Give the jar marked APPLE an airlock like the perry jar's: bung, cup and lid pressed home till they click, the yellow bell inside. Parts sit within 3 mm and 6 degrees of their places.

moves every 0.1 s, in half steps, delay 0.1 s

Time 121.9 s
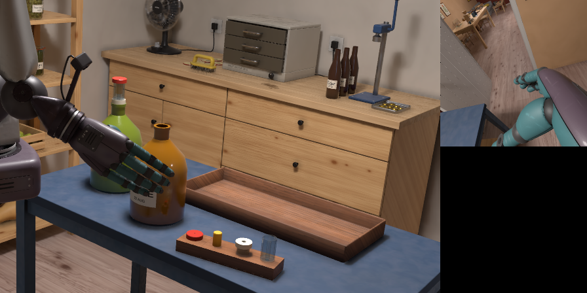C518 R479604531566554552559505420096t515488623i521606624m504606625r487607622l472604602e400501558

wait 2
Ri501500500r500489501l500498501
Ri502500500m501500500r500458494l502476507
Rm502500500r502437467l506446496
Rm502500500r503452448l507440467
Ri501500500l504464455
Rl501491466
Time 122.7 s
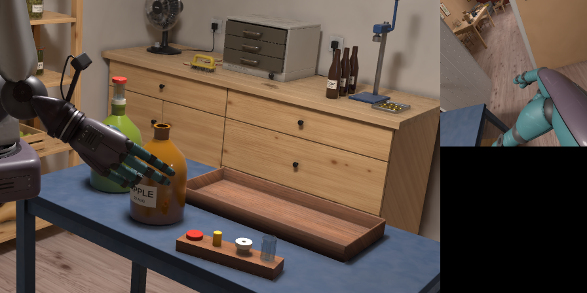C518 R479604531566554552559505420096t515488623i523606624m506606625r490540579l478540584e400501558

Rl500501486
Rt500501500i500499500m500499500r500500495l501501494
R503502505498494502500t500512501i500485501m500488500
R507506514497488503500i500485501
R515512526492476507500t500514501i500488500m500488500
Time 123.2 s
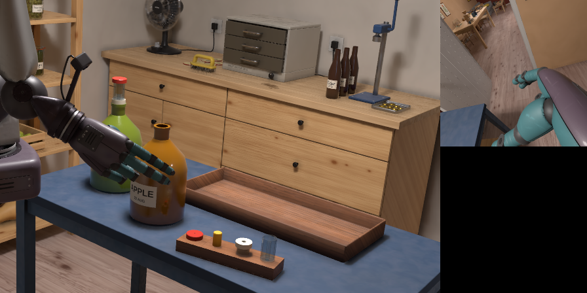C518 R479604531565555553560505420087t515495624i524595626m506599625r490540567l479539559e401501558

R523516536490466510500t500512500m500488500
R529522545487460512500t500506500i500495500m500495500
R532524552485456513500t500504500i500496500m500495500
R533528556483454513500t500505500
R535528558483452511500t501516499i500493500m500493499r500500498l500501498
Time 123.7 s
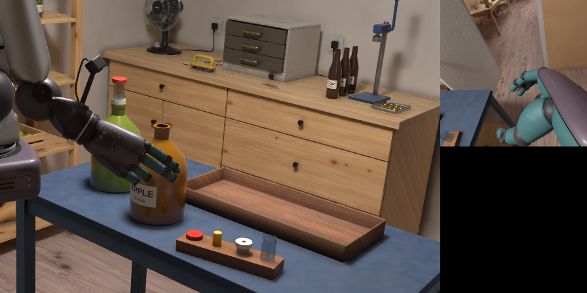C518 R483608539547563562577505436063t515508624i524585625m506586625r490540566l479539559e405501554

R534530562483452511500t500505500i500496500m500497500r500500499l500501500
R536530563482452508500t500495500i500501500m500501500r500500501l500500501
R537532567482454508500r500500501
R537534569480454506500
R538536571481454504500
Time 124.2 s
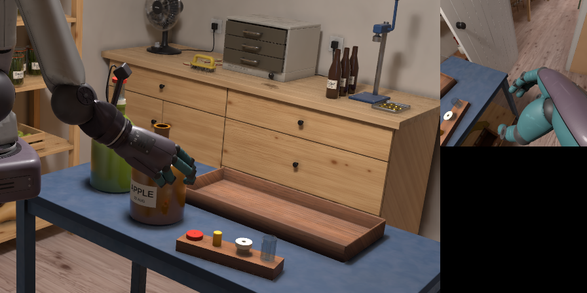C518 R489614552522573565593504464059t515510624i524584625m506584625r490540566l479539559e414503550

R540538574479454504500
R539538576479454502500
R541538578480454500500
R540540582480454500500
R541540584480454498500
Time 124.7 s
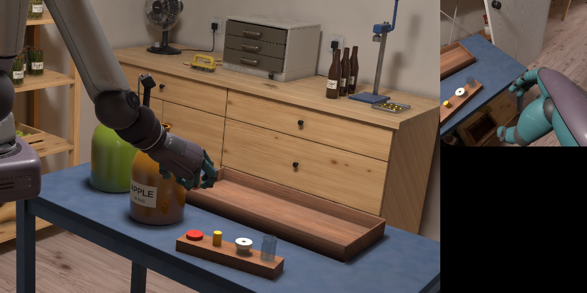C518 R496622567501582557600503494060t515509624i524584625m506585625r490540566l479539559e425507547

R541542586480452498500e569530494
R541544586480454496500
R543544589481454494500
R543546589481454492500
R544546591481454492500
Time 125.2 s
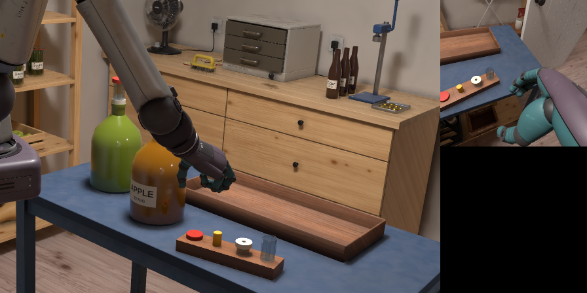C518 R504631583486589543597503526060t515509624i524584625m506585625r490540566l479539559e440513547

R544546593482454490500
R544546593482454490500
R542548593484454488500
R542548591484454488500
R540548590484454486500
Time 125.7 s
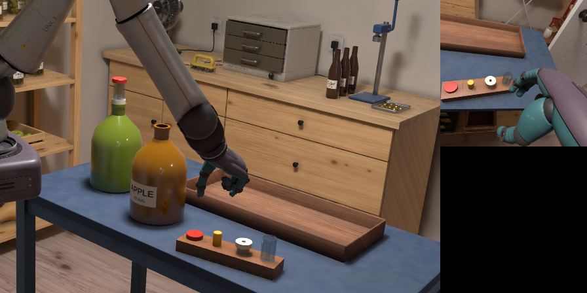C518 R513641601480594526584502555060t515509624i524584625m506585625r490540566l479539559e454522555

R541546588485454485500
R539546588487454483500
R537544586487454483500
R536544581489454483500
R535542577490454481500
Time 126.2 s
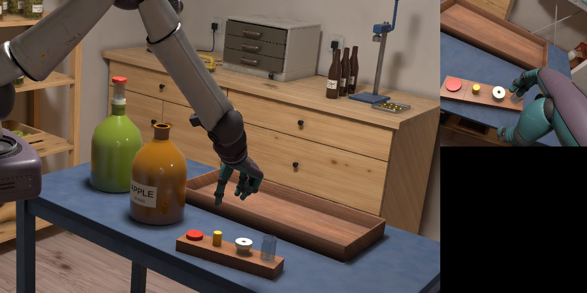C518 R521651618484598511562501578060t515509624i524584625m506585625r490540566l479539559e465533567

R531542574492454482500
R530540572492454480500
R528538569494456480500
R526534561495460483500e525554548
R522530552497466485500e520548543
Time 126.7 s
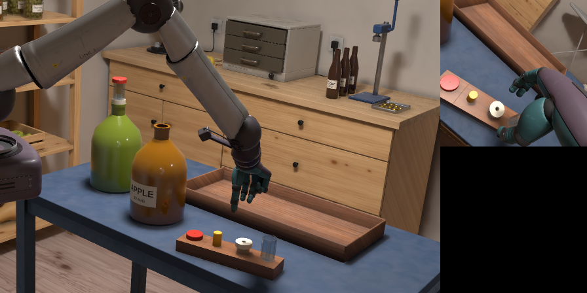C518 R528659632494600502535500594060t515509624i524584625m506585625r490540566l479539559e471545577

R515520536498476489500e514536532
R508512522e507522516
Re503512507
hold
hold
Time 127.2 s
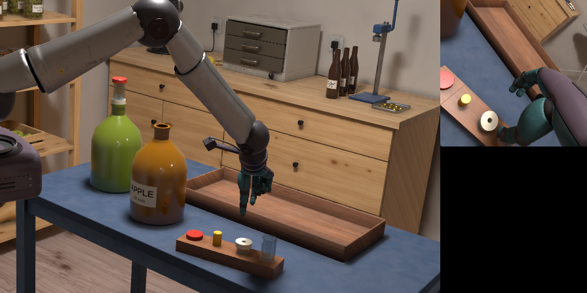C518 R531663638500600500523500597060t515509624i524584625m506585625r490540566l479539559e473549581

hold
hold
R498498498
hold
R497496495
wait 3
